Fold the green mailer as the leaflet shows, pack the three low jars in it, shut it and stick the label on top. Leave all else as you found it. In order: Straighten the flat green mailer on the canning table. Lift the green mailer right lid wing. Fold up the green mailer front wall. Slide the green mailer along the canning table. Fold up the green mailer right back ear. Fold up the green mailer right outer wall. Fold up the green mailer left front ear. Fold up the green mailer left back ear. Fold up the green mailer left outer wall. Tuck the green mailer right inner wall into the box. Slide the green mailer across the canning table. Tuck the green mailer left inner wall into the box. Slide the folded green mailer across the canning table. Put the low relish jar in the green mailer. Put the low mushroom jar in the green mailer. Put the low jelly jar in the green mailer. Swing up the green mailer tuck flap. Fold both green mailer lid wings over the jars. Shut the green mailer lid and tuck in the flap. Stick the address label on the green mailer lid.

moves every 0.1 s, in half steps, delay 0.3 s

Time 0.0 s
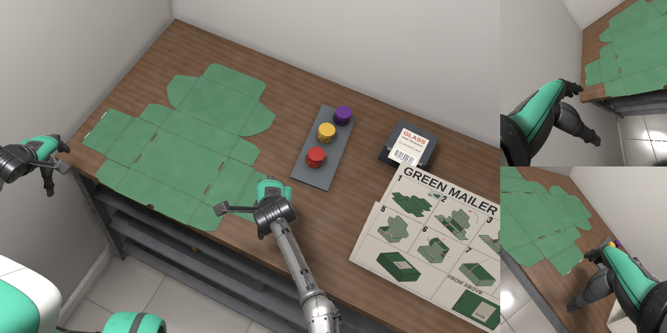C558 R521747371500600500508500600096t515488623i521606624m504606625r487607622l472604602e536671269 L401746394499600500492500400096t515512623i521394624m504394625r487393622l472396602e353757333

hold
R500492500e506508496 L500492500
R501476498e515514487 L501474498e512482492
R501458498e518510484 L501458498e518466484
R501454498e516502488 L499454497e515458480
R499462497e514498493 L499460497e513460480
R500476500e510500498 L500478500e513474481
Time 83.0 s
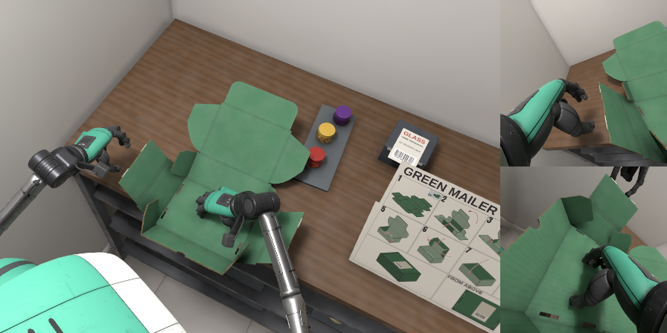C558 R494777378500600501415499553078t515499624i521591625m504594625r487594621l472595607e540743288 L435749408529594515476523406047t515483624i524423626m506420625r490460566l478461560e360738319

L550484516498554499500t500501500i500501500e542492558
L552492512500556500500t500499500
L553500508502556501500i500499500
L551506507504554502500
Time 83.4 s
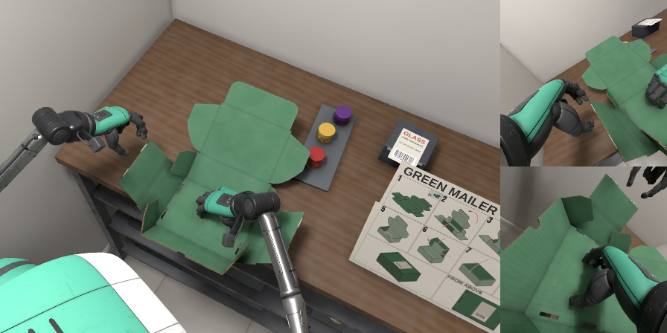C558 R494777378500600501415499553078t515499624i521591625m504594625r487594621l472595607e540743288 L445741411528596498440516421041t515481624i524426626m506426625r490460566l478461560e362727336

L550512507505554502500
L547516508507554505500
L545522507508552506500
L541526507510552507500r500500501
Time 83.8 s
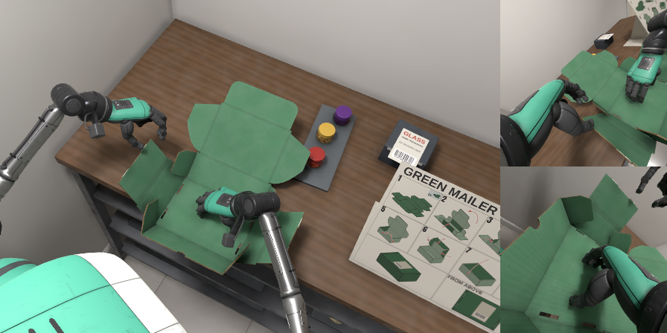C558 R494777378500600501415499553078t515499624i521591625m504594625r487594621l472595607e540743288 L456741413522597487411515456040t515481624i524426626m506426625r490460566l478461559e377728350

L536530507510552507500
L534534508509552509500
L531538509510552511500
L530538511510552511500
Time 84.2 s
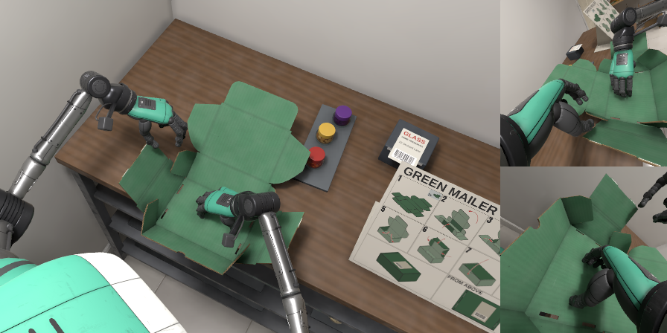C558 R494777378500600501415499553078t515499624i521591625m504594625r487594621l472595607e540743288 L464745413512598486401512495040t515481624i524426626m506426625r490460566l478461559e392726358

L528538510510550511500
L518528508507536510500
L508514506
L500504504502502501500
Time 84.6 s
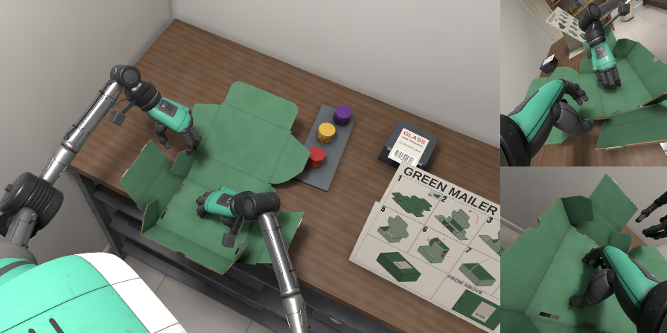C558 R494777378500600501415499553078t515499624i521591625m504594625r487594621l472595607e540743288 L470753415500599490406503534040t515481624i524426626m506426625r490460566l478461559e407720364

hold
hold
L503520503
L503538503
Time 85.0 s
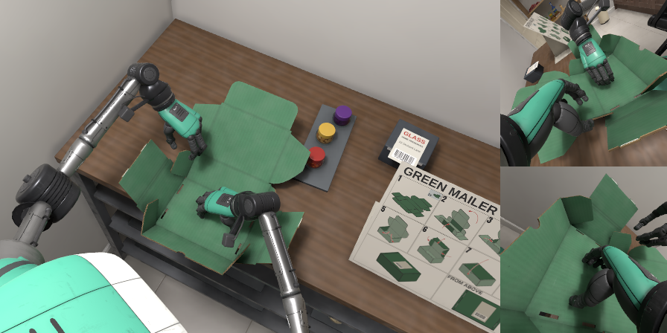C558 R494777378500600501415499553078t515499624i521591625m504594624r487594621l472595607e540743288 L472755415496600492410499544040t515481624i524426626m506426625r490460566l478461559e410719365

L501546503
L500544504
L500546504
L502542505
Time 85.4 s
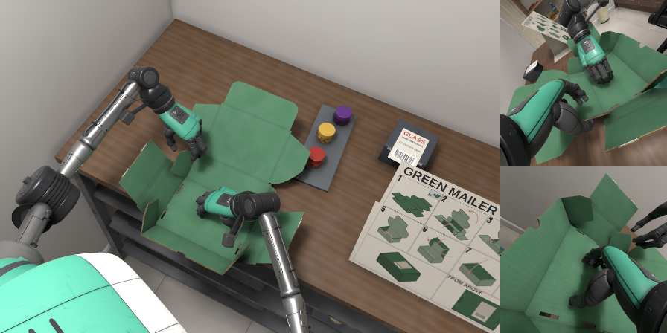C558 R494777378500600501415499553078t515499624i521591625m504594624r487594621l472595607e540743288 L472760415496600493410499544040t515481624i524426626m506426625r490460566l478461559e411721364

L503526503
L501510503
hold
hold
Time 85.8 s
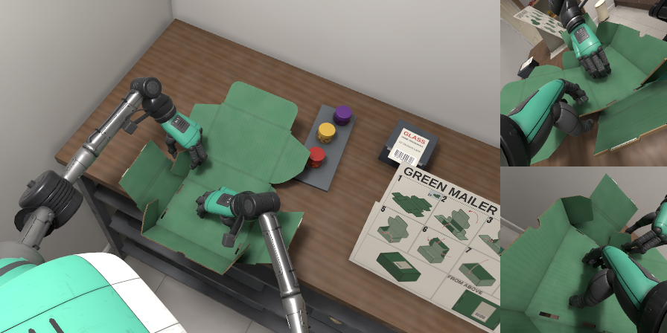C558 R494777378500600501415499553078t515499624i521591625m504594624r487594621l472595607e540743288 L472769416496600493410499544040t515481624i524426626m506426625r490460566l478461559e412723363

L501502503t500497500i500503500m500503500
Lt500495500i500505500m500505500
Li500505500
Lt500496500i500506500m500505500
Lt500496500i500506500m500505500
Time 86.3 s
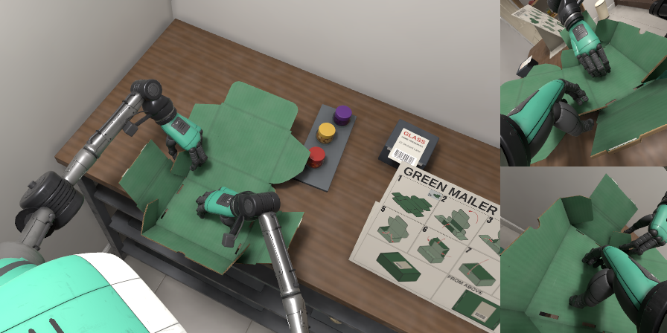C558 R494777378500600501415499553078t515499624i521591625m504594624r487594621l472595607e540743288 L472769416496600493410499544035t515478624i524429626m506429625r490460566l478461559e412723363

Lt500496500i500506500m500505500
Lt500496500i500506500m500505500
Lt500495500i500506500m500505500
Lt500495500i500506500m500505500
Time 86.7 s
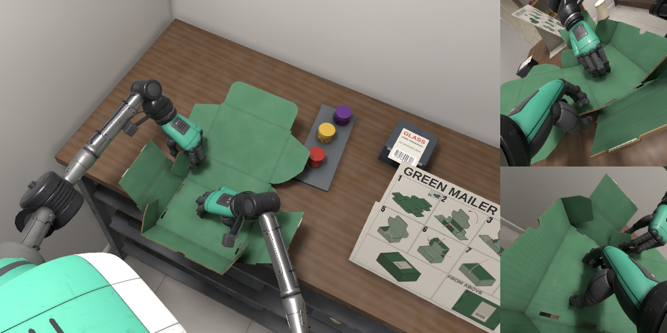C558 R494777378500600501415499553078t515499624i521591625m504594624r487594621l472595607e540743288 L472769415496600493410499544025t515474624i524435626m506434625r490460566l478461559e412723363

Lt500495500i500506500m500505500
Lt500495500i500506500m500505500
Lt500495500i500506500m500505500
Lt500495500m500505500
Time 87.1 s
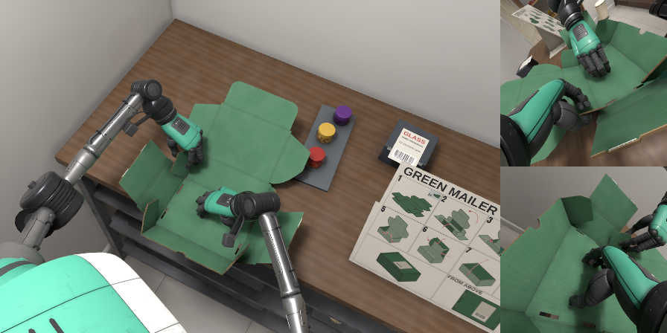C558 R494777378500600501415499553078t515499624i521591625m504594624r487594621l472595607e540743288 L471769415496600493410499544011t515468625i524443626m506441625r490460566l478461559e412723363

Lt500494500i500503499m500505500
Lt500498499i500503499m500501499
Lt501487495i498507497m500505496r500500498l501500499
L504502502t503476490i496512495m499510494r500500497l501500497
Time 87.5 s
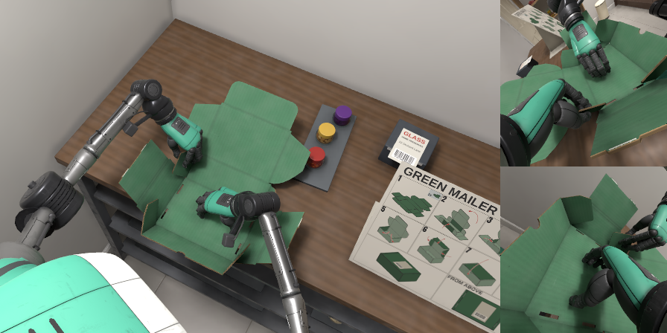C558 R494777378500600501415499553078t515499624i521591625m504594624r487594621l472595607e540743288 L471769415496600493410499544002t515464625i524448626m506446626r490460566l478461559e412723363

Lt504470485i495516493m499514492
Lt504471486m499513493r500500497l501500497
Lr500500497
Ll501499498
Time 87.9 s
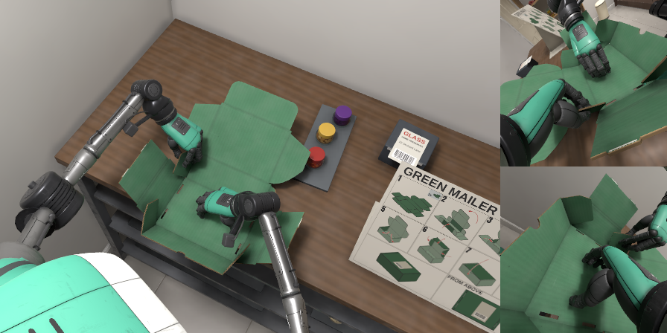C558 R494777378500600501415499553078t515499624i521591625m504594625r487594621l472595607e540743288 L472769415496600493410499544000t515461624i523450626m505447624r490460564l479461557e412723363

L503502503r500500497l500500498
hold
Lt504471486m503513493r500499497l500500498
L501502503
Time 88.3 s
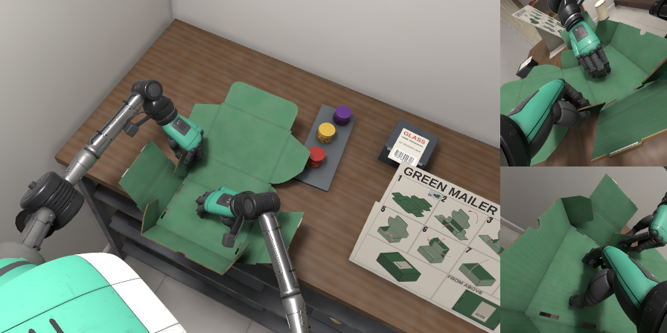C558 R494777378500600501415499553078t515499624i521591625m504594624r487594621l472595607e540743288 L472769415496600492410500544000t515462624i524450626m502448624r490460561l479460554e412723363

hold
Li494516492r500499498l500499499
hold
hold
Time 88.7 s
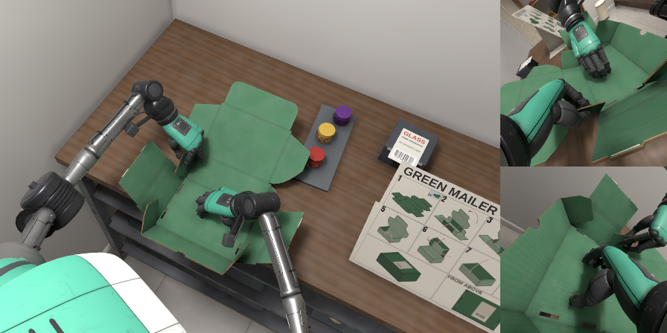C558 R494777378500600501415499553078t515499624i521591625m504594625r487594621l472595607e540743288 L472769415496600493410500544000t515462624i524450626m502448624r490459558l479460553e412723363

Lr500499499l500499499
hold
L498502504
hold
hold
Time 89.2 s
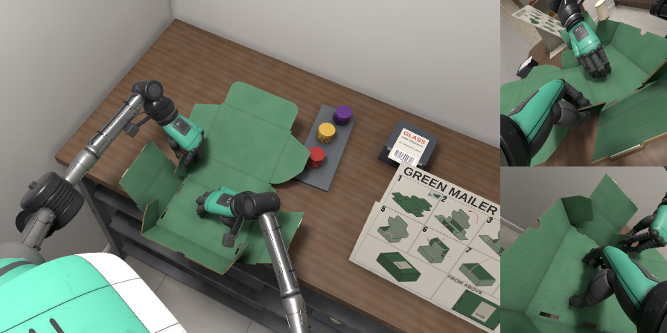C558 R494777378500600501415499553078t515499624i521591625m504594624r487594621l472595607e540743288 L472769415496600493410500544000t515462624i526452625m502449624r490458556l478459551e412723363

L493500490511500496500
L489498475522500490500t503470485i493516492r499499500
L486500468525500487500
L487502466525500487500
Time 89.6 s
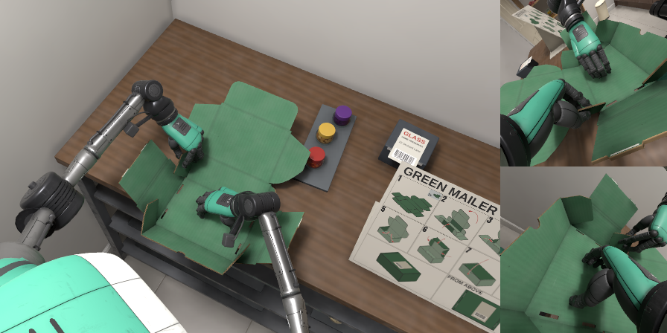C558 R494777378499600501415499553078t515499624i521591625m504594624r487594621l472595607e540743288 L472769414497600496410500544000t515462624i526452625m502449624r490458556l478459551e409725362

L486506468525498487500
L486510468525498489500e426518461
L488514468525500489500
L488518468525500489500
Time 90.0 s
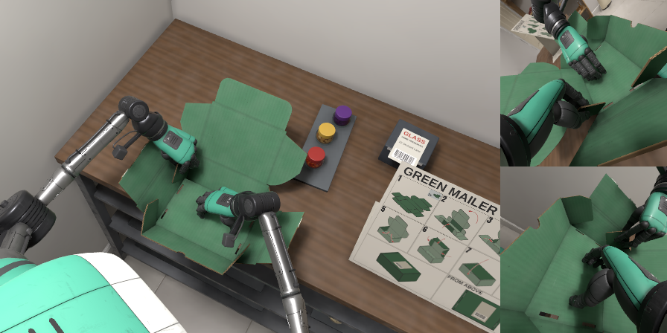C558 R494777378499600501415499553078t515499624i521591625m504594624r487594621l472595607e540743288 L470769409506599514410499544000t514462624i523450625m502449624r490457556l478459551e396731356

L487524470523500488500
L487530475520500489500
L487536481517500490500
L489538486514500493500
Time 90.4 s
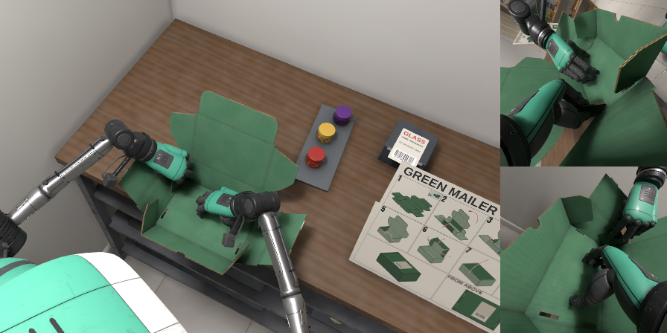C558 R494777378499600501415499553078t515499624i521591625m504594624r487594621l472595607e540743288 L468771403515593533410499543000t513462624i523450625m502449623r490457556l478459551e382735347

L494532493
Li495519490
L496526500t507471487i496516493m503510495
hold
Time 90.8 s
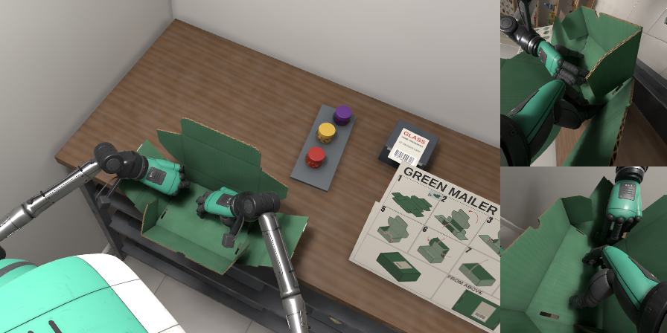C558 R494777378500600501415499553078t514499624i521592625m504594625r487594621l472595607e540743288 L467774399522586546410500543000t512462623i523450625m502449623r490457556l478459551e372736339

R503526497t501504501i500498500m500497501r500497500l500498501
R503510497t501509501i500496500m500496501
R500490496496504498500t501513501i500494500m500495501
R491468490502512501500t501512500i500494500
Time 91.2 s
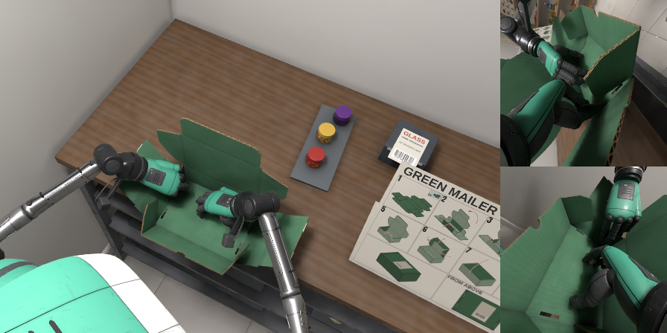C558 R494777378500600501415499553078t515499624i521591625m504594625r487594621l472595607e540743288 L467774399522586546410500543000t512462623i525450626m506449623r490457556l478459551e372736339

R479448482507520503500t500496500i500503500m501499500
R465442469513532501500
R465450471513532501500m500501500 L496526500
R479476484506518501500
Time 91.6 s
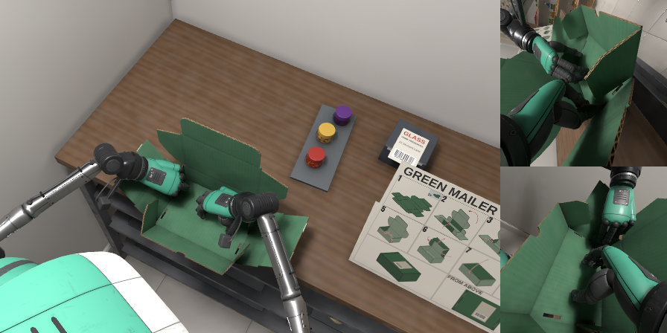C558 R493771375499600503420498560062t516510625i521586625m504590625r487591621l472593608e542745285 L467774399522586546410500543000t512462623i525451625m507449623r490457556l478459551e372736339

R494496499
hold
R501502503500500500500 L500502504500500500500
R499500502
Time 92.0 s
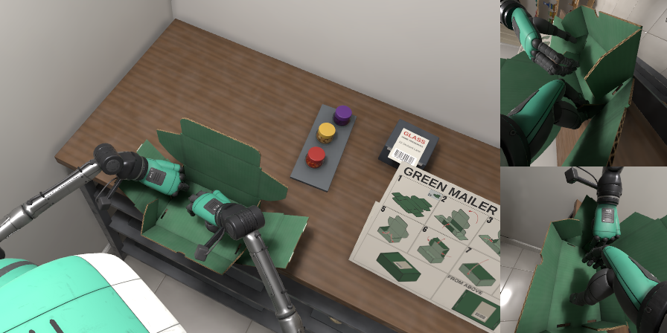C558 R488765371500600509430493571072t515503625i521591625m504591625r487591621l472593608e542747281 L467774400522586546410500543000t512462623i525451625m507449623r490457556l478459551e372736339

hold
hold
hold
R488490488506510501500 L501516503497502503500
